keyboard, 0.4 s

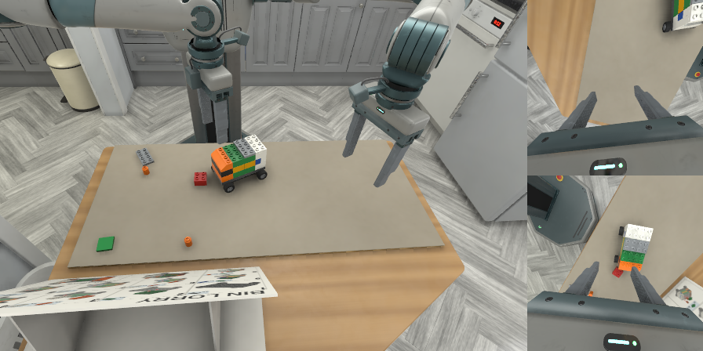R -98 440 549, 0 100 -1, 51 -1 -86, 76. L 241 436 435, 0 100 0, -50 0 87, 90. Base. Camera 594, 4 74 67, 100 -5 0

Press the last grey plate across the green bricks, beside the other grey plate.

R> a108 f21 w18 q2
